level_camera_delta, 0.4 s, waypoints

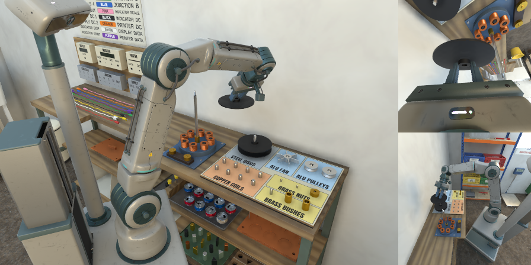R 128 418 1011, -27 77 58, -91 0 -42, 28. Base. Camera 668, -2 49 87, 100 4 0

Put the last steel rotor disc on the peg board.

R572588483500504500488 B500500500
